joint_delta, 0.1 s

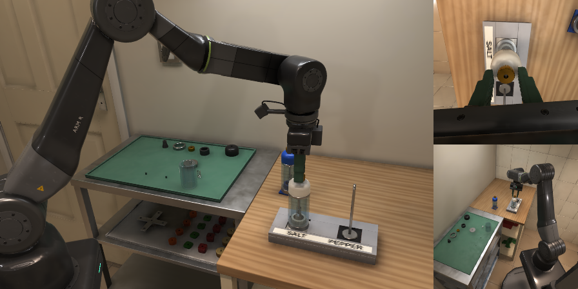R joints -10 45 63 0 73 -143, 659 37 175, 0 0 -100, 46 89 0, 34. Torso joints 475. Base. Camera 364 -651 603, 14 89 -43, 98 -19 -7

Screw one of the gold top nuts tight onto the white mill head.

R500501501500498502466 B500500500
